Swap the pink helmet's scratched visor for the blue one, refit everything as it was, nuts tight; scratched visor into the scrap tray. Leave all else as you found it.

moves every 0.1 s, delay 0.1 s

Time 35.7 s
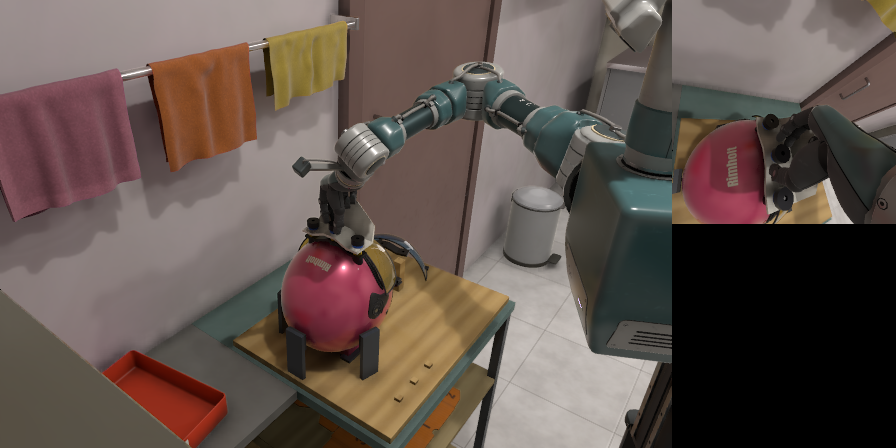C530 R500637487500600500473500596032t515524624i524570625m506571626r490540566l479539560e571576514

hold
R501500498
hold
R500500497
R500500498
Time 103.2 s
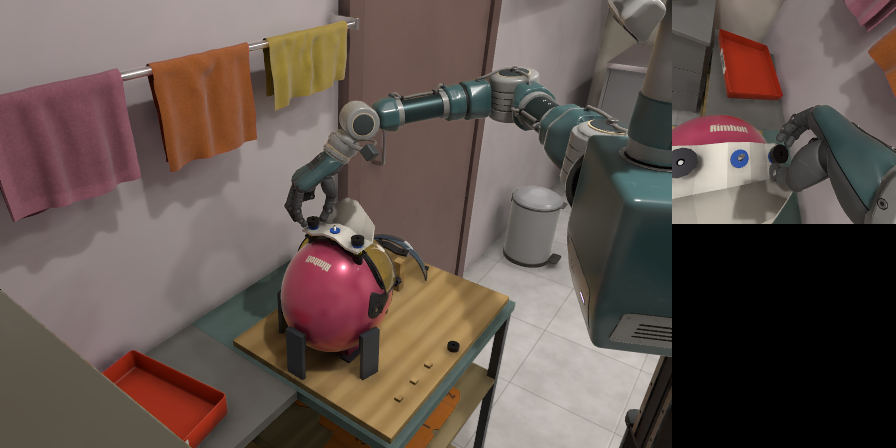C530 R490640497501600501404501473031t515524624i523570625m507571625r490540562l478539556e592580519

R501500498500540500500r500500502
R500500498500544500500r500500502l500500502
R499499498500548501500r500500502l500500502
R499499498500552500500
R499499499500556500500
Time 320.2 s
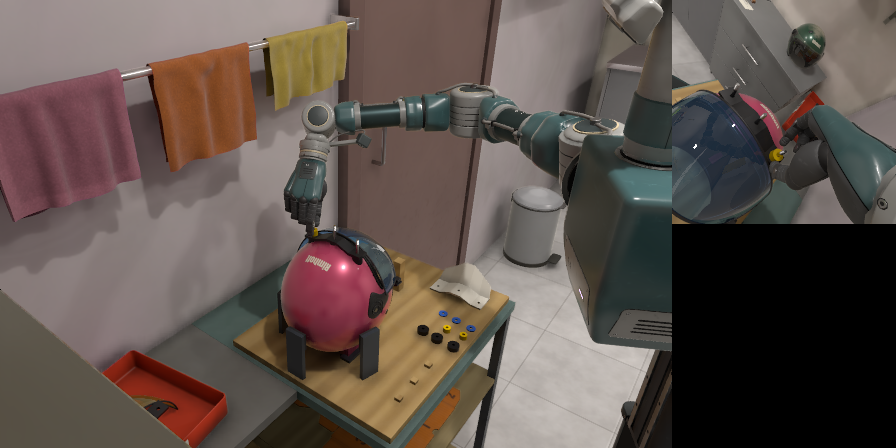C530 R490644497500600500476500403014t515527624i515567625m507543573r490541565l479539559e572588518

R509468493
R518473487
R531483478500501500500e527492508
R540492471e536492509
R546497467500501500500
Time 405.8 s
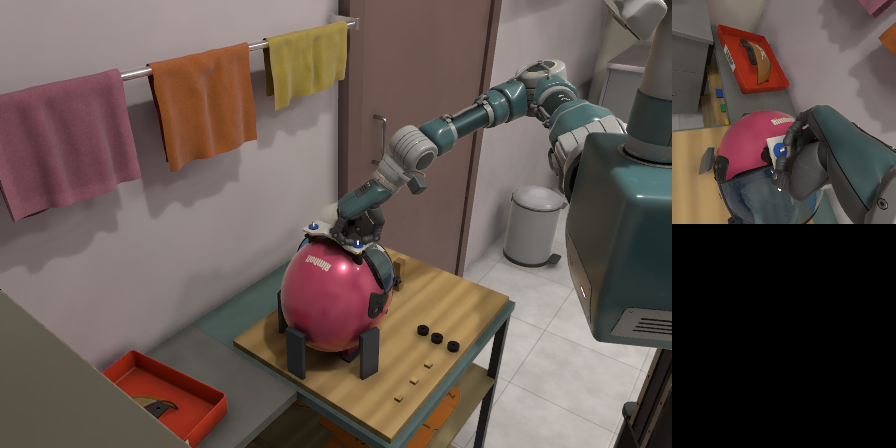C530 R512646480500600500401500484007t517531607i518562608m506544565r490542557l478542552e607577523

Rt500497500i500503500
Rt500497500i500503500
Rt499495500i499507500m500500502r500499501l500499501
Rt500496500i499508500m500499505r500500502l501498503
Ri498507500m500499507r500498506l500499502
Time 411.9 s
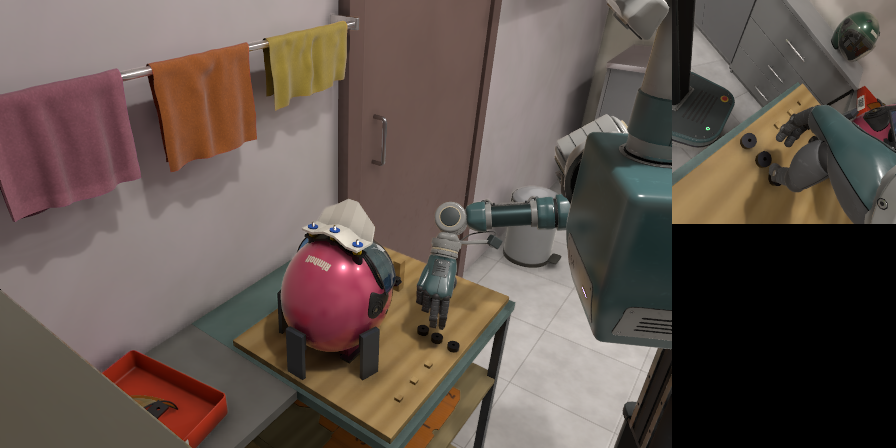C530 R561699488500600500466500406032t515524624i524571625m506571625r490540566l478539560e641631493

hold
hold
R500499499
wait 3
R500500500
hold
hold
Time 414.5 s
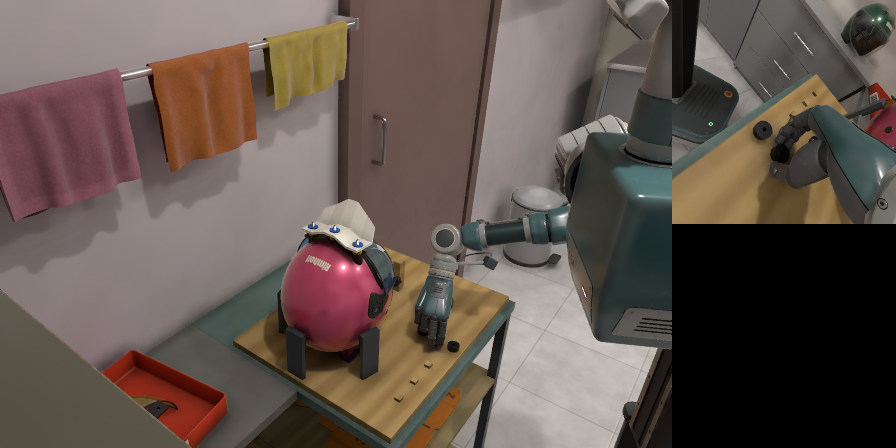C530 R561712488500600500468500405024t515527625i524565626m506566625r490540566l478539560e637636490

Rt501513497i499494499m500494498r500500497l501500497
Rt501519494i499491497m499491496
Rt501517495r500500497l501501497
Rt501517495i499491498m500491497r500500497l501501497
Ri499492498m500491497r500500497
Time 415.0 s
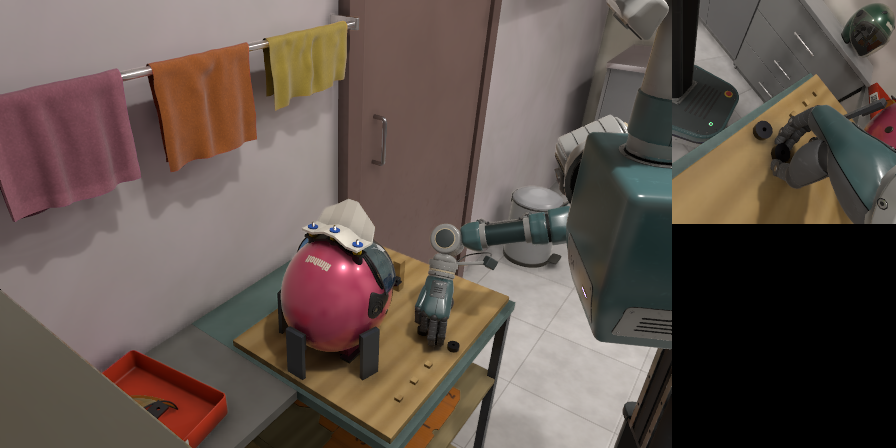C530 R561712488500600500468500405019t515530624i524563625m506565625r490540563l479540556e637636490

Rr500500497l500500498
hold
Rt501516495r500501497l500500498
R500496499
R500490499t501515495i499493498m500492497r500501498l500501498
R499478499r500501498
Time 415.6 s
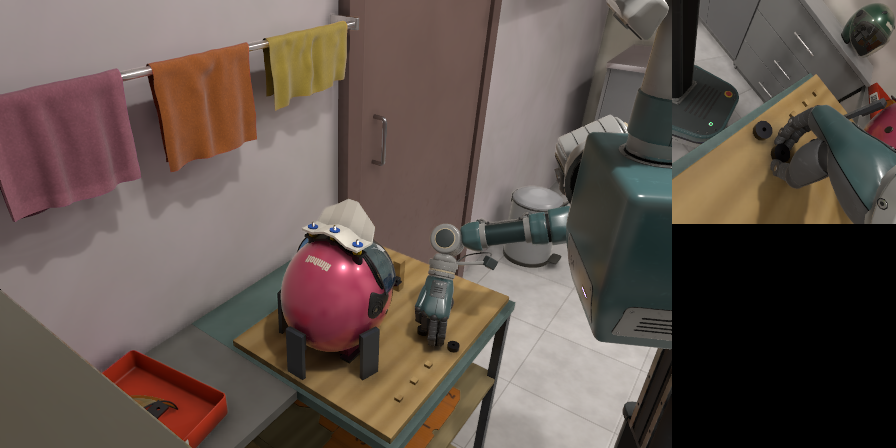C530 R561712488500600500467500405019t515530624i524563625m506564625r490541558l479540553e637636490

R499465498500499500500t501515496l500501499
R496454497500497500500r499501499l500501499
R493449494500495500500
R490447493500494500500
R490448492500494500500
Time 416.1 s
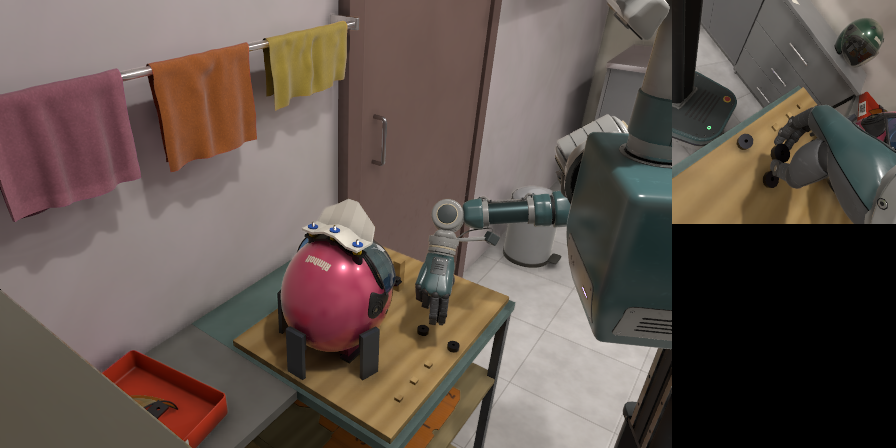C530 R559693487500600500471500404019t515530624i524563625m506565625r490542556l478542551e640629495

R489448492500493500500
R489448492500493500500t501514496i498494498m500493498r500501500
R489447492499493500500
R489448492499493499500t501513496i499494498
R488448491500493500500
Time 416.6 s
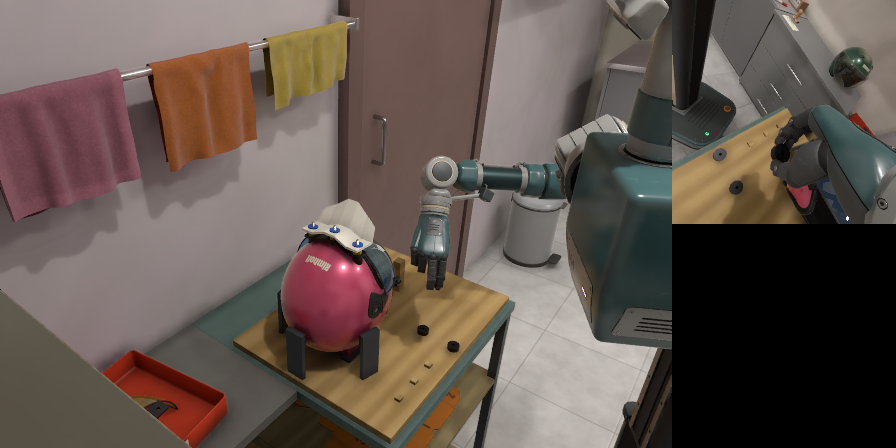C530 R554666483500600500483500402020t515530624i523563625m507565625r490543556l478542551e634621504

R486449491500492500500
R481451491500491500500
R475454491500489500500
R473463491500489500500e461443527
R477476493499490500500e468433521
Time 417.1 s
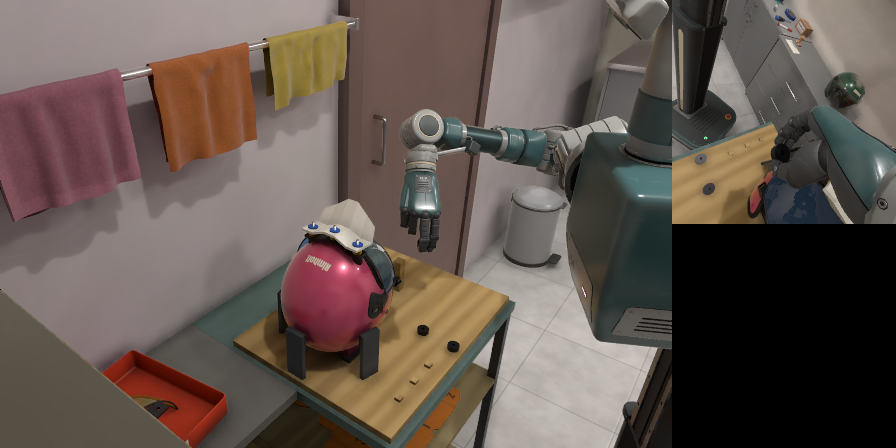C530 R544641479500600500498500400020t515529624i524563625m507565625r490543556l478542551e619608516

R482486495499493500500e475418514
R484489497500494500500e473404504
R483489497500495501500e469414495
R477490496500492501500e462440490
R468489497500487501500e451460488
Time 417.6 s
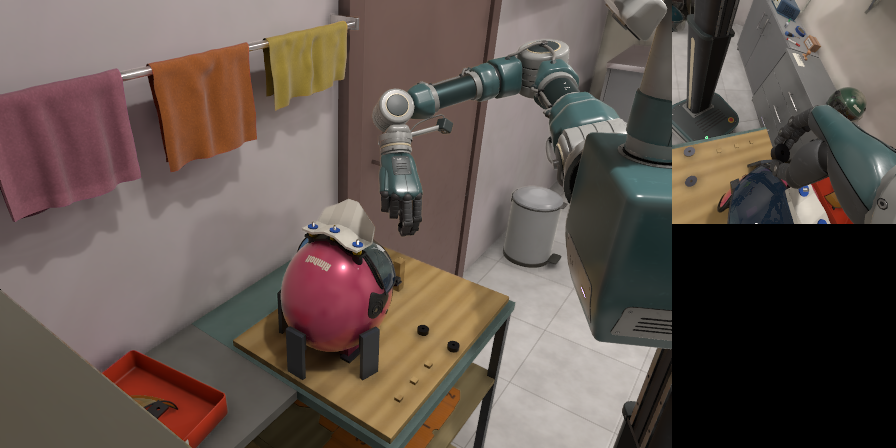C530 R534632478501600500512500401020t515529624i524563625m507565625r490543556l478542551e603564522

R463491498500483500500e445472486
R465494500500482500500
R472498503500482500500
R478500505500481501500
R484503505500484501500
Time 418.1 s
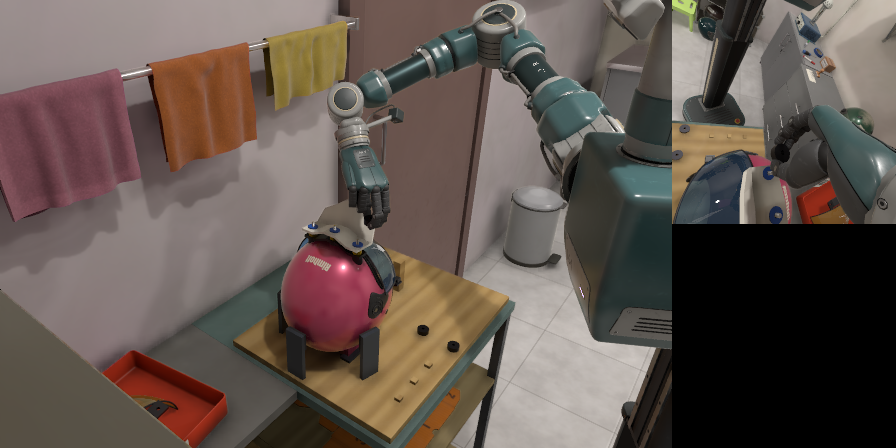C530 R517629478501600500539500408020t515529624i524563625m507565625r490543556l478542551e577549514

R490508503501489501500
R496509501
R499506500501498500500
hold
R501500499
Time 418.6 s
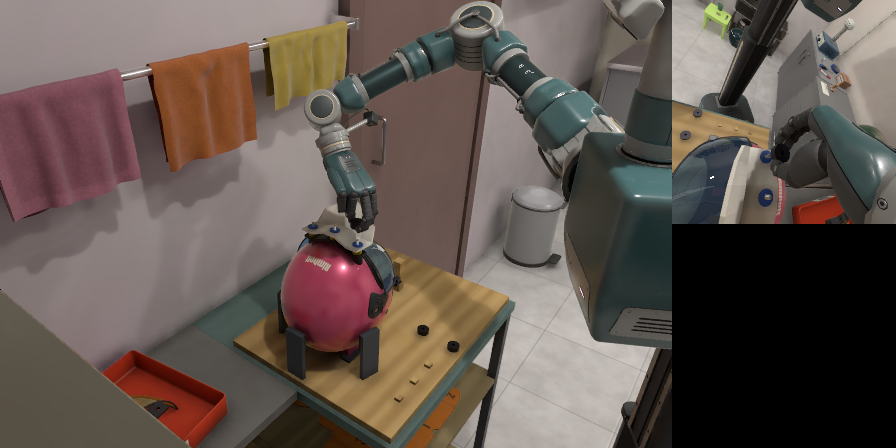C530 R512632480500600500554500416020t515529624i524563625m507565625r490543556l478542551e568550511

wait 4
R502499498t501514496m499492497
hold
hold
hold
R502506498
R502513497
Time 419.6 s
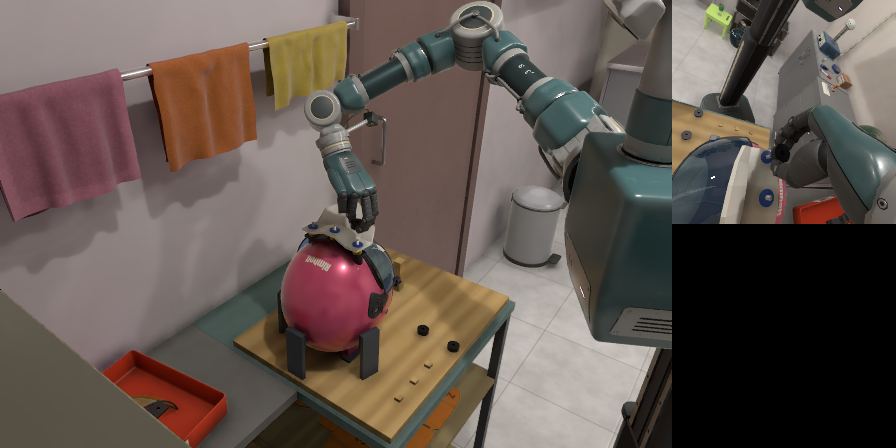C530 R512632480500600500554500416019t515529624i524563625m506564625r490543556l478542551e568550511

R502515497
R501512498
R501509498
R501507499
R501504499
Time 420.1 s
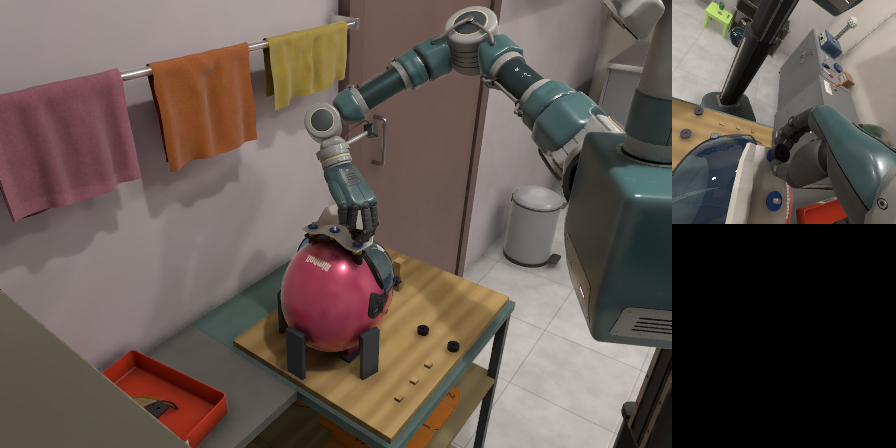C530 R512638479500600500554500416019t515529624i524563625m506564625r490543556l478542551e566552511

hold
hold
hold
R501501499
R501502499
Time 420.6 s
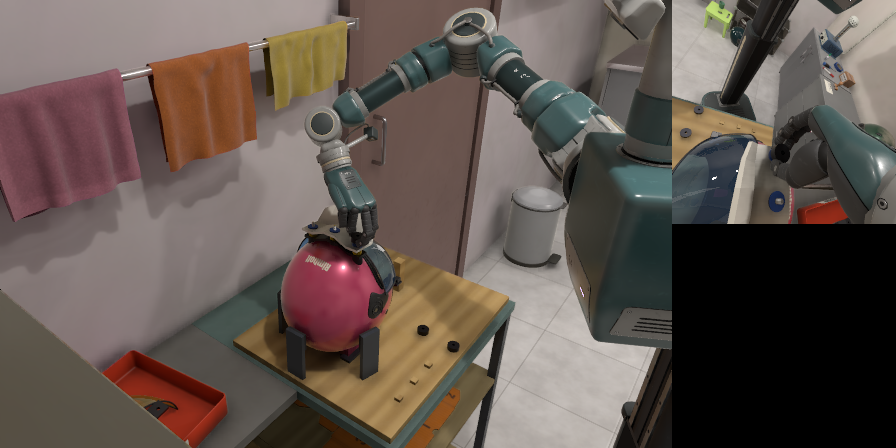C530 R512639479500600500554500416019t515530624i524563625m506564625r490543556l478542551e566553511

hold
hold
hold
Re503510505
Re506517508
Re507520509
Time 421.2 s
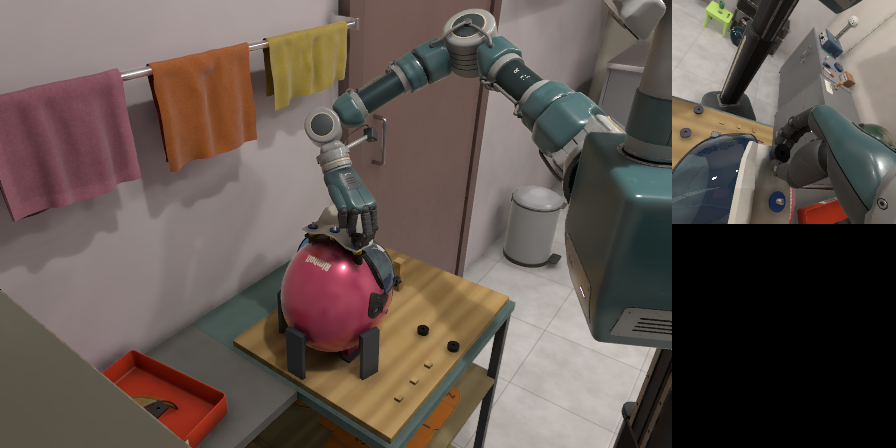C530 R512640479500600500555500416019t515529624i524563625m506564625r490543556l478542551e566554512

R501500499500500500500t501515496i499493498m500492497e506520508
R501500499500503500500e506512506
R500499500500509500500e508503504
R500498500500523500500
R501499500500540500500
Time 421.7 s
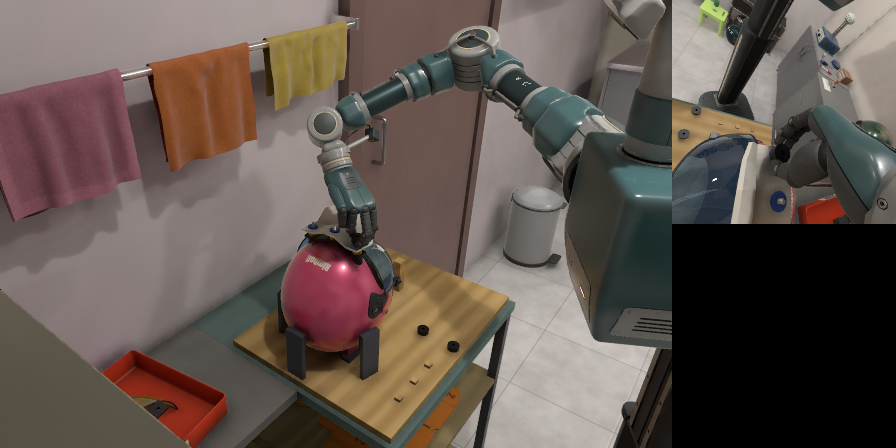C530 R512640479500600500550500413019t515530624i524563625m506565625r490543556l478542551e569561515

R502499500500551501500t501513496
R502499499500554501500
R502499499499553501500
R501499498499550500500
R501499498499547500500
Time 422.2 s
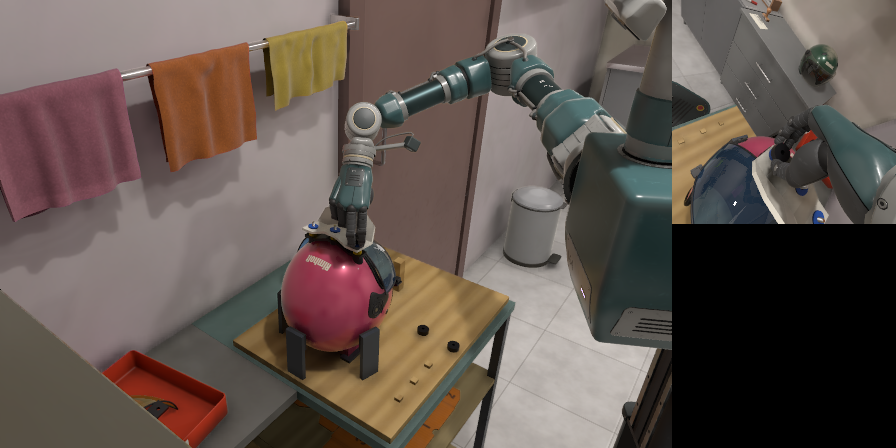C530 R513640479500600501471501404019t515530624i524563625m506565625r490543556l478542551e592566522

R501500497500544500500
R501500496500542500500
R501500496500540500500
R501499497500540500500
R501499497500540501500
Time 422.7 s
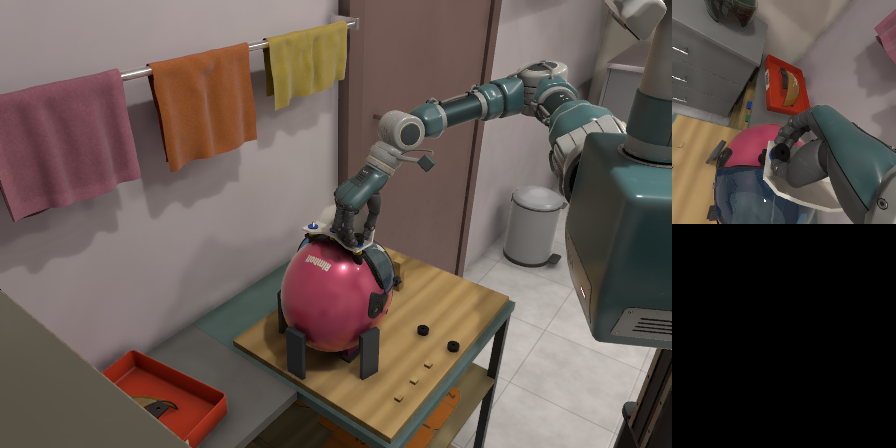C530 R513640479501600500413501451019t515530624i524563625m506565625r490543556l478542551e607579523

R501499497500541501500
R500499497500541500500
R500500497500541499500e465458498
R500500496500542499500
R500499497500544500500
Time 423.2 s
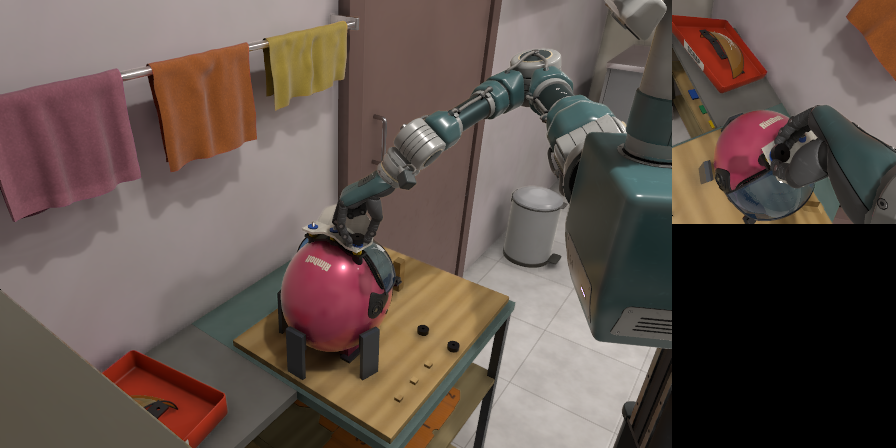C530 R512640479500600500402500521019t515530624i524563625m506565625r490543556l478542551e600570523

R500499497500548500500
R501499498500552500500
R500499497499554499500e438472471
R501499498499553499500
R501499498500537499500e466487479
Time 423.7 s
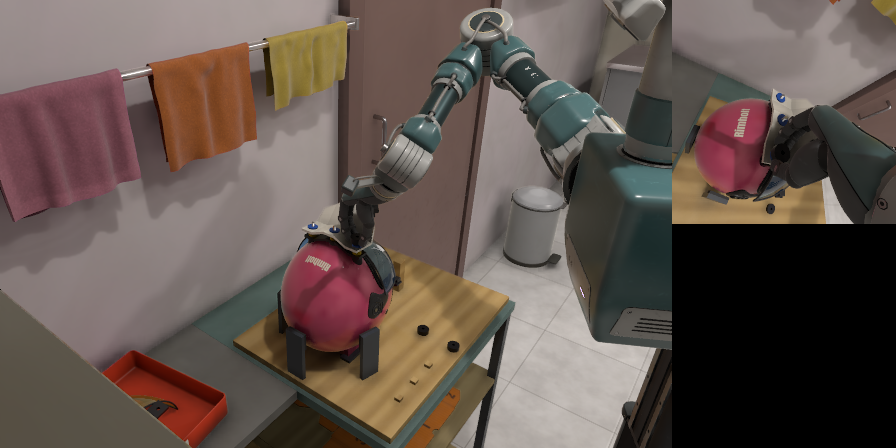C530 R512640478500600500451500587019t515530624i524563625m506565625r490543556l478542551e570551513

R502499499500517500500
R503499500500504500500
hold
R501499498
hold
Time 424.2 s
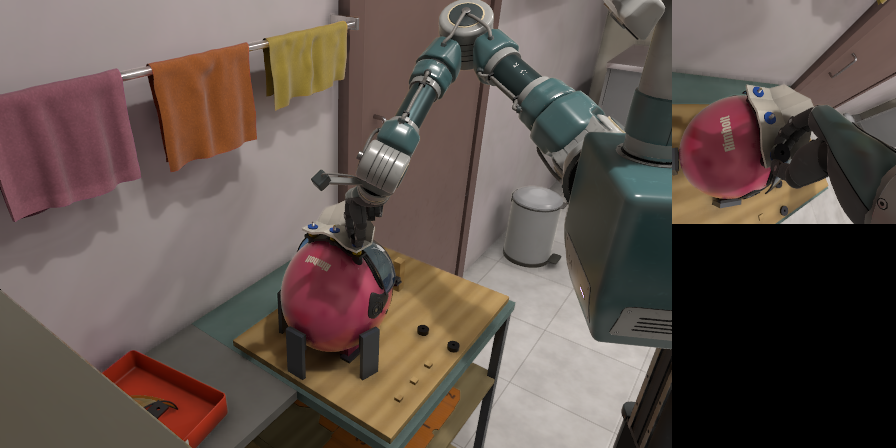C530 R512640479500600500482500598019t515530624i524563625m506565625r490543556l478542551e562548507

hold
hold
R502498499t501509498i499495499m500494498
R502497499500499500500t500503500i500499500m500498500
R501497499500498500500t500499500i500501500m500501500
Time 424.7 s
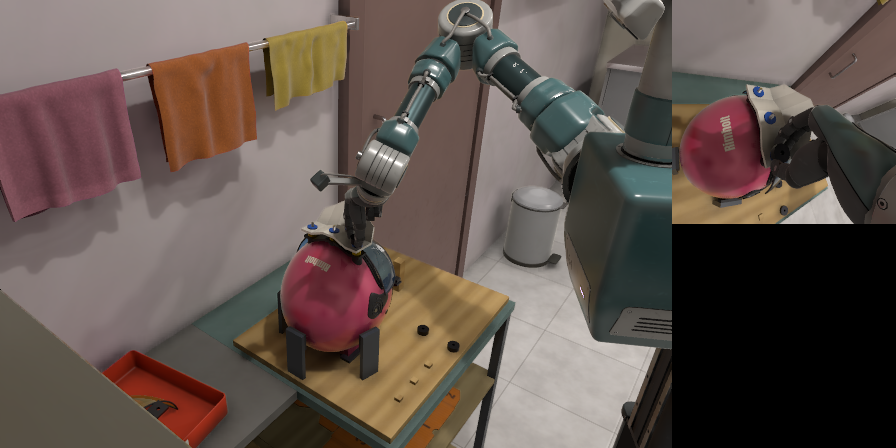C530 R512640478500600500482500598020t515529624i524563625m506565625r490543556l478542551e561548507

R501497498500494500500t500499500m500501500
R501498498500475500500t500498499i500502499m500502499
R502499498500456500500t500498500i500502500m500502500
R503500499500445500500t500496500i500504500m500504500
R503500499500443501500
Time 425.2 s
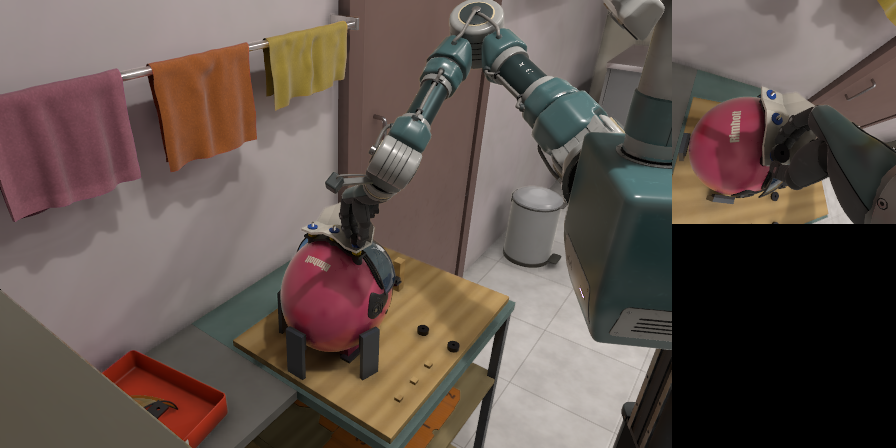C530 R512639478501600500451500587025t515527624i524566625m507568625r490543556l478542551e570549512

R501500498501448501500
R501499498501454501500i500501500r500499502l500498504
R500499498500459501500i500501500r500498506l500499503e551545511
R500500499500461501500r500499504l501498506
R501500499500463501500l501499504
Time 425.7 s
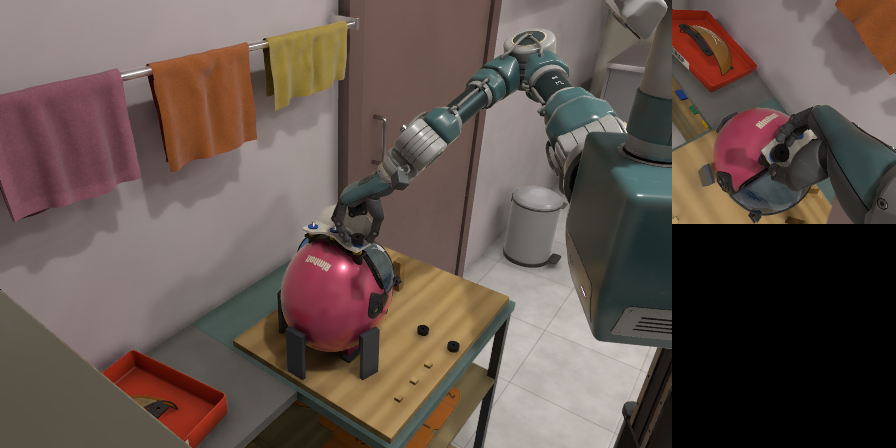C530 R513639478501600500402501519032t515524624i524569625m507571625r490541559l478540553e600565522

R500499498501463501500i499501500r500500502l500500503e520545501
R500500498501462500500l500500502
R500500499501462500500r500500502e495486501
R500500500501462500500r500500502e488472500
R500499500501461500500r500500502l501500501
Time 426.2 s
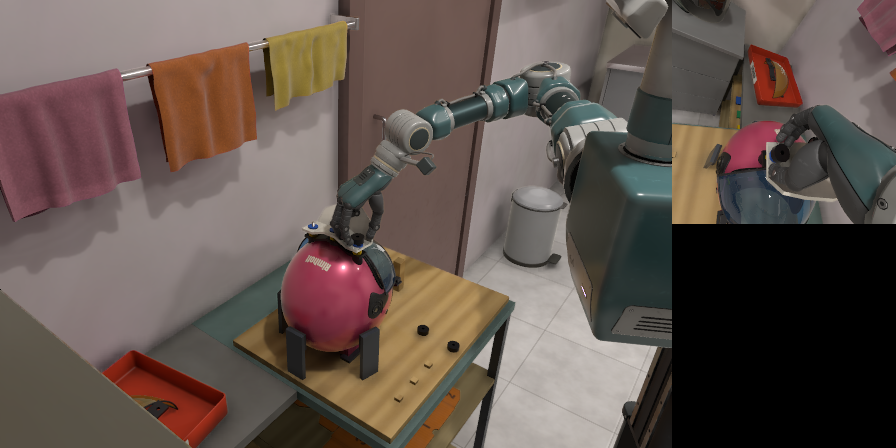C530 R513639479501600500411501455032t515524624i523571625m507571625r490541563l478539558e607577523

R499498500500461501500r500500502
R500499499500460501500
R501499500500455500500r500499501
R501499499500449500500r500499501
R500499498500444500500
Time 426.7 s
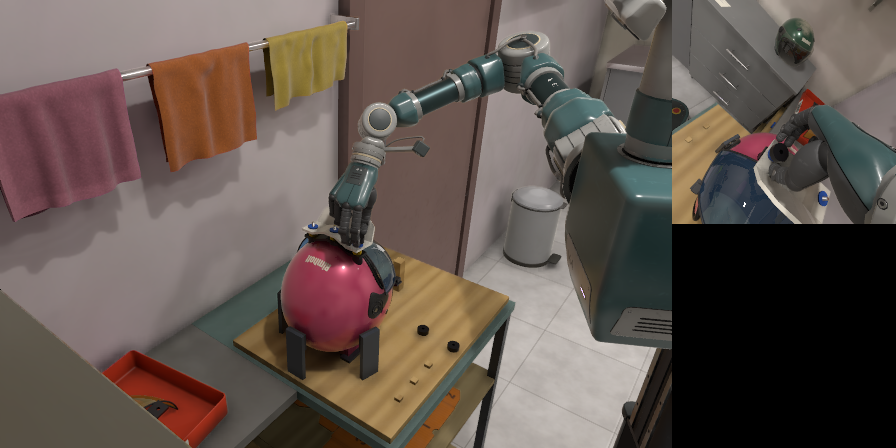C530 R513639480500600501462501407032t515524624i523571625m507571625r490541565l479539559e593563521

R500499498500443501500
R500499498500442501500
R500500499501442500500
R500500499501442500500
R500500498501445500500
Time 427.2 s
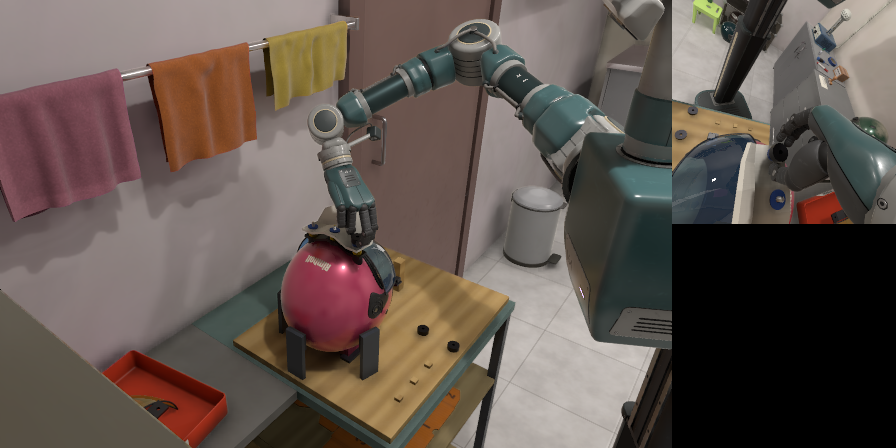C530 R512639479500600500558500418032t515524624i523571625m507571625r490540566l479539559e567558513

R501499498501463500500
R502499499501484500500
hold
hold
hold
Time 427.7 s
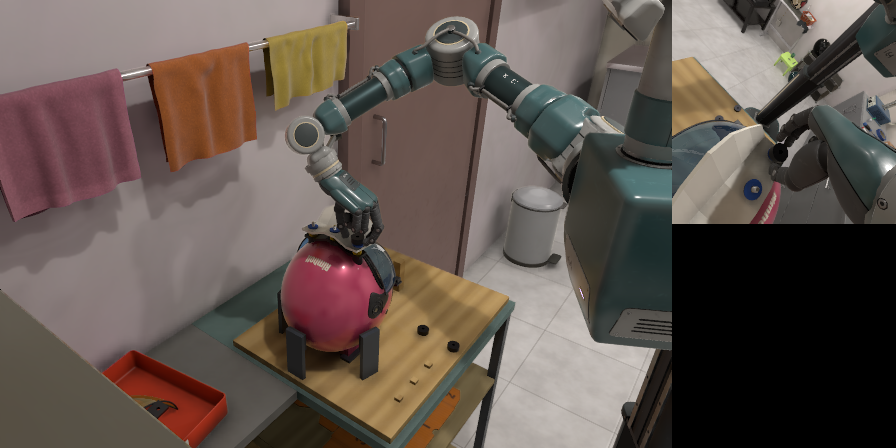C530 R512639479500600500592500460032t515524624i523571625m507571625r490540566l479539559e557556507

hold
R500500498
hold
hold
hold
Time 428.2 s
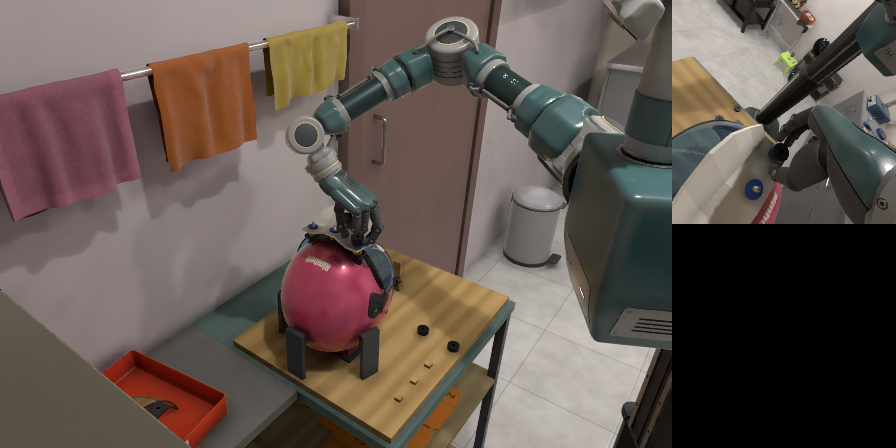C530 R512639479500600500591500459032t515524624i523571625m507571625r490540566l479539559e557556507

R501500499500501500500t500505500i500496500m500495500
R501501498
R501501498500502500500i500496500m500495500
Rt500502499i500499500m500498499
R500500499500502500500t501513496i499495498m499493497r500500498l500500499
R500500499500505500500t502523492i499489497m499488495r500500497l500500497
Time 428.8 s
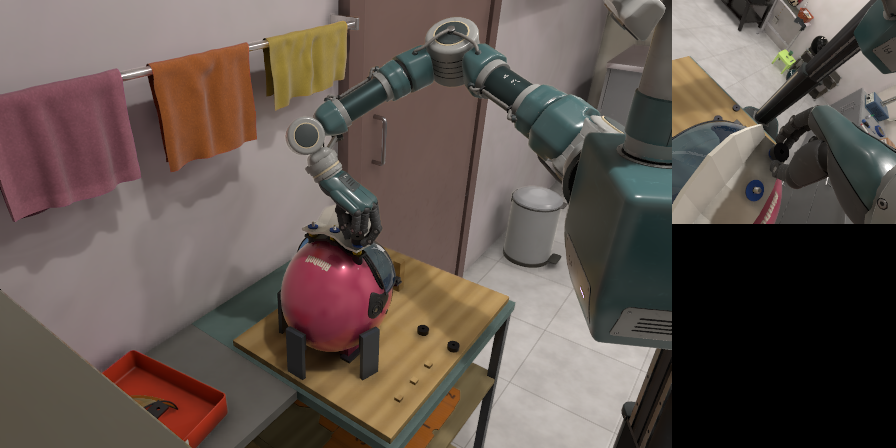C530 R512640479500600500591500457023t516529624i523567625m507566625r490540566l479539559e557556507

R501500499500524500500t503528489i498486496m499485494r500500497l501500497
R502499500500544500500t502524491i499488496m500486494r500500497
R503499500500555500500t501518494i499491497m500489496r500500497l501501498
R503499500500558501500t501519493r500500497l500500498e547506522
R502499499499558501500r500500497l500500498
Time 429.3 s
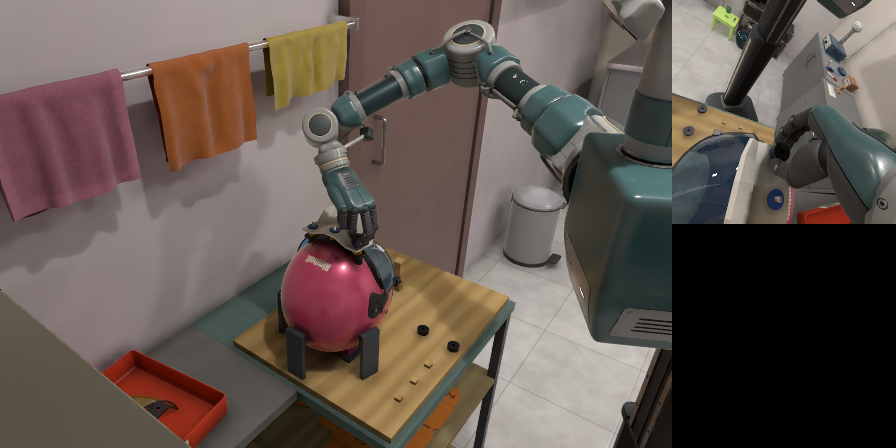C530 R512640479501600500549500413019t516531623i524565624m506566625r490540561l479540555e566558513

R502499498499557500500t501518494r500501497l500500498
R502500498500556500500t501516495i499493498m499490496l500501498
R502500498500555500500t501512496i499494499m500492497r500501498l500501498
R501500497499550501500m500492497r500501498
R501500497499543500500l500501499e536517504
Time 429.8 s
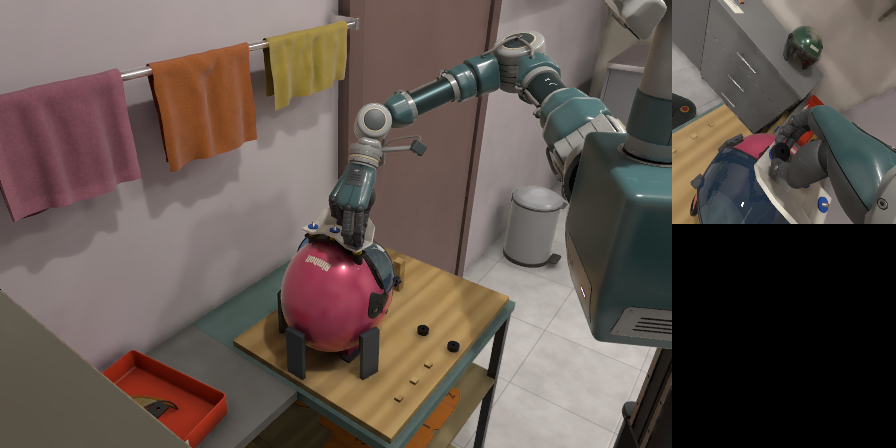C530 R513640479500600501454501411020t515531623i524565625m506566625r490541557l478541552e593564521

R500500497500539500500t501513496r500501499l500501499
R500500496500535500500t502516495i499492497m499489496r499501499e518503500
R500500497500533500500t502517495r499502499e509487498
R500500498500531499500t502518495e500474496
R501500497500531499500
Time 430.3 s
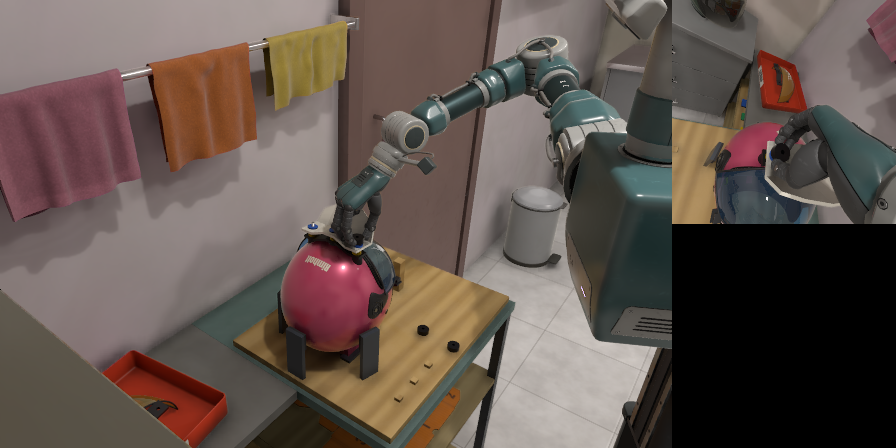C530 R513640479500600500410500457019t515530623i524564624m506565625r490543556l478542551e604566522

R500500496499533500500t502519494
R500500497499537500500t502516495i499494499m500491497
R501500499500540500500t503517495i499493499m500490497
R501500499501542500500t503516495
R499500497500544500500t502514496i499494498m500491497
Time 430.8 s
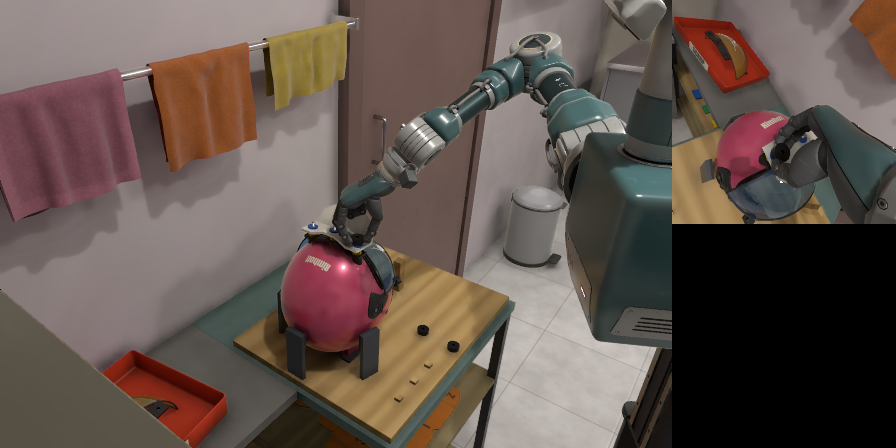C530 R513640479500600500402500518019t515531624i524564625m506566625r490543556l478542551e601564522

R498501497500548500500t502510497i499495498m500493497
R499501498500553499500t501508498i499496499m500494498
R500500499500557499500t501508498i499497499
R500500500500559499500t502510498i499496499m500494498
R500500499500547499500t502511497
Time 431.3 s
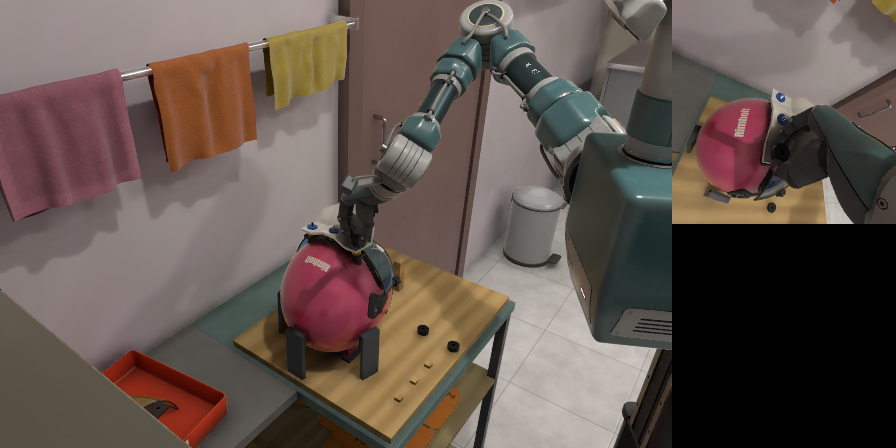C530 R512640478499600500452500588020t515530624i524565625m506565625r490543556l478542551e572549512

R501500499500525499500
hold
R502500500
Rt502509498i499497499m500495498
Rt501507498i499498499
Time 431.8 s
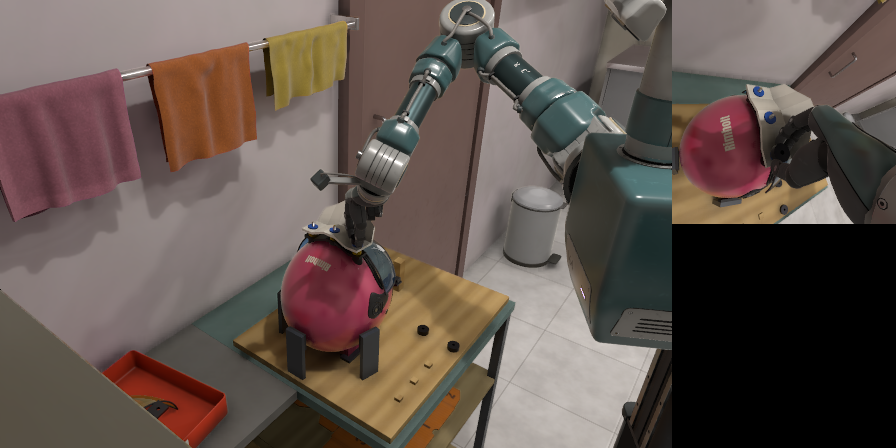C530 R512640478500600500483500599020t515530624i523564625m506565625r490543556l478542551e561547507

hold
Rt501508498i500497499
Rt501509498
R501499499t501504500i500499500m500498500
R501497499500499500500t500499500i500501500m500501500
R501497499500497500500t500499500m500501500
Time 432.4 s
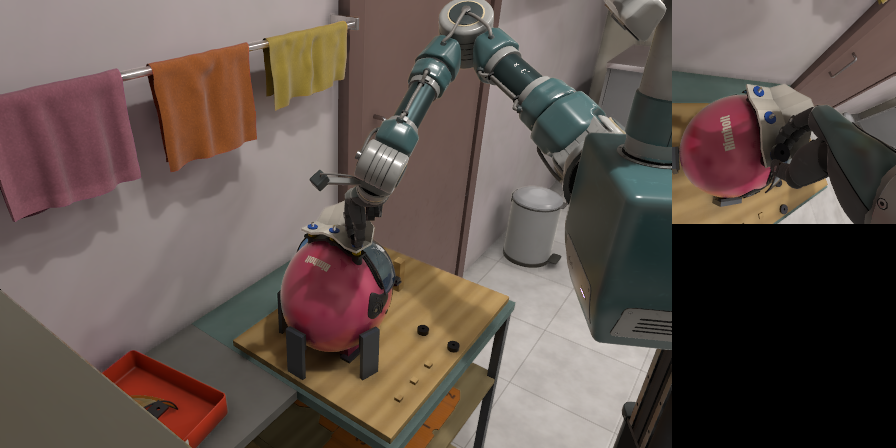C530 R512640478500600500483500598021t515529624i523565625m507565625r490543556l478542551e561547506

R501498498501495501500t500498500i499502500m500502500
R501499498501480501500t500498500i499503500m500502500
R501499498500459500500t500497500i500503500m500502500
R503499499500446500500i500501500m500502499
R504500499500443501500i500499500
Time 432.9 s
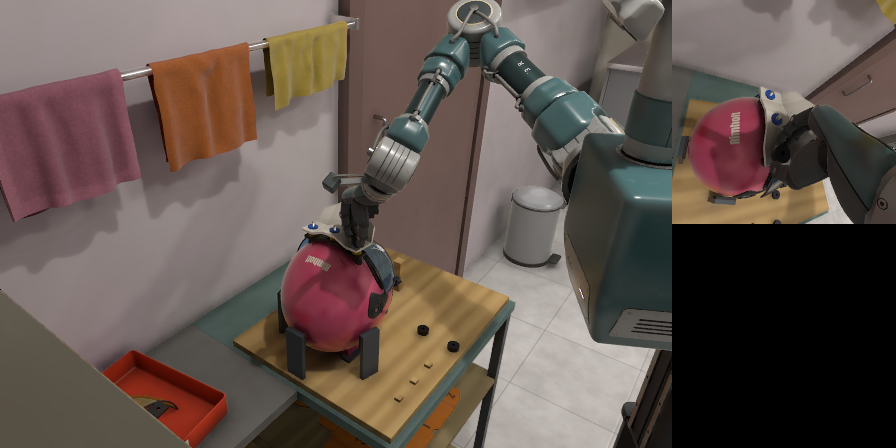C530 R511639478500600500455500589028t515526624i523568625m507569626r490543556l478542551e569548510

R502500498501447501500t500499500i500499500m500501500r500499502l500499501
R501500498501452501500t500499500i501501500r501496504l501497503
R500499498500457500500t500499500r500499505l501498505e552542513
R500500499500460500500t500499500i501502501r500499503
R500500498500461501500t500499500r500501504l500500502e530527504
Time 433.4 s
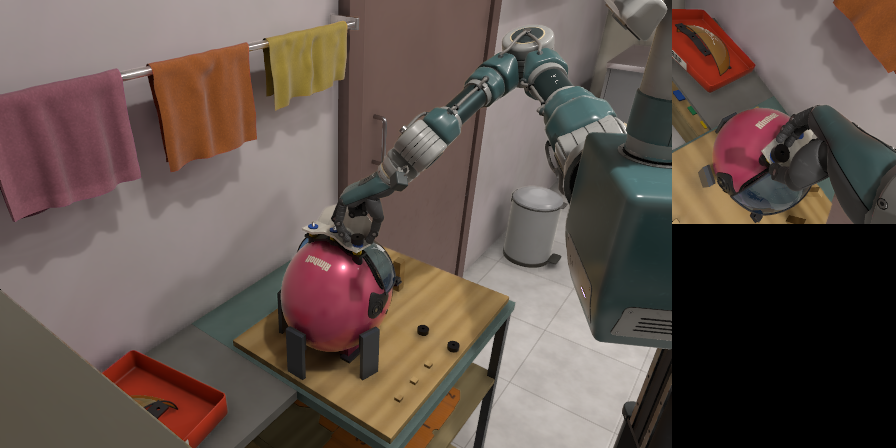C530 R512639478501600500402501521030t515524624i524569625m507570625r490540560l479539554e599563522

R501500498500462501500r500501503l500500502e512490498
R500499499501465501500r500501503
R499499501501468501500r500500502l501500502
R500500500501469500500e496505501
R501500500501467500500r500499501l500500502
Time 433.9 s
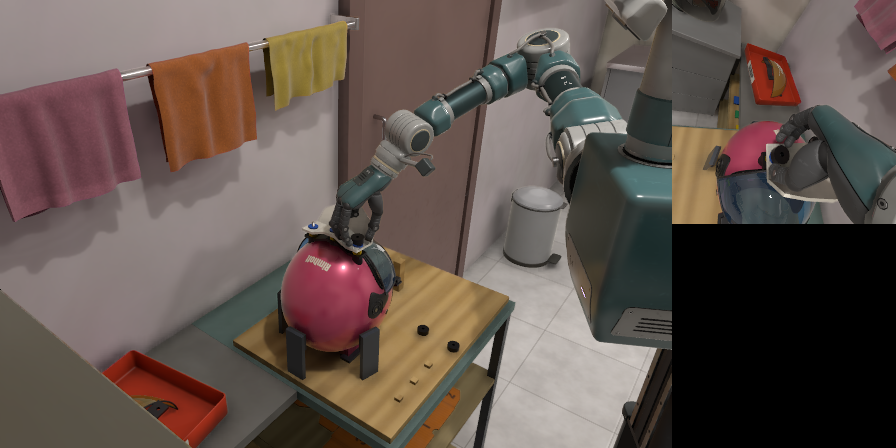C530 R512639478500600500409500458032t515524624i524570626m507570625r490542564l478539558e604563521

R501500500501463500500r500499501
R501499500500460500500l500500501
R501498500500455500500
R501499499500449501500
R500499498500444501500
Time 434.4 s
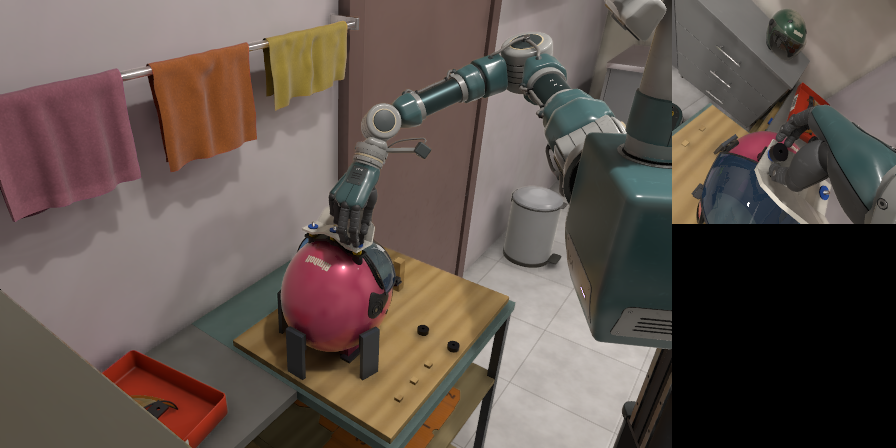C530 R513639480501600501454501411032t515524624i524570626m507570625r490541566l478539560e595564521

R499499498500442500500
R499499498500442500500
R500500498500442500500
R501500498501442500500
R501499499501442500500
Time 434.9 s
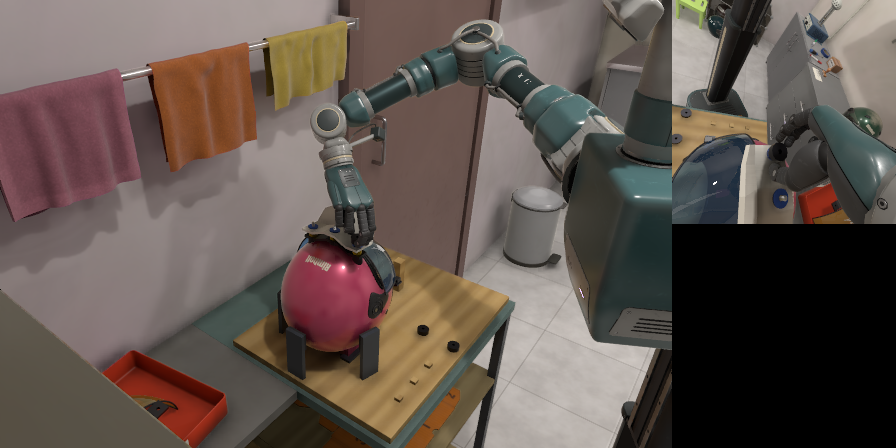C530 R512639479500600500551500414032t515524624i524570626m507570625r490541566l478539560e568558514

R501499499501455500500
R501499499501476500500
hold
hold
hold
